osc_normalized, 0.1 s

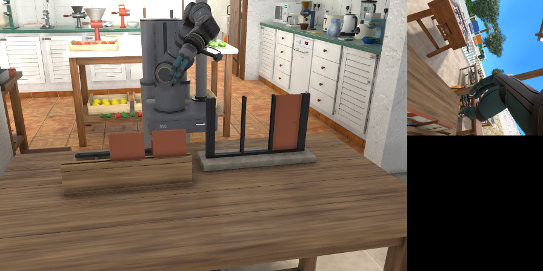R 582 -36 1106, 15 -52 -84, 89 -29 34, 26, tips 12 20 104, 20 59 105, 5 59 105. Base. Camera 1632 -156 1339, -92 18 -36, 19 98 1

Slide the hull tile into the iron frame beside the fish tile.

[0.000, 0.003, -0.064, 0.000, 0.000, 0.000, 0.35, 0.000, 0.000, 0.000, 0.000, 0.000, 0.000, 0.000, 0.000, 0.000, 0.000, 0.000, 0.000]
